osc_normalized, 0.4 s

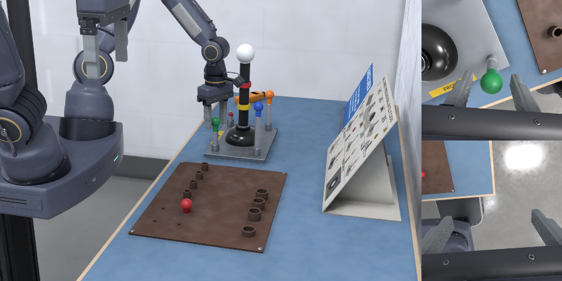R 366 -375 1229, 0 0 -100, 0 -100 0, 110. L 386 342 868, 1 0 -100, -50 -86 -1, 52. Base. Camera 774 -1291 1482, -22 90 -37, 97 24 1

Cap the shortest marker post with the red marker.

[0.000, 0.000, 0.000, 0.000, 0.000, 0.000, -1.00, 0.002, -0.001, 0.064, 0.000, 0.000, 0.000, 0.05, 0.000, 0.000, 0.000]
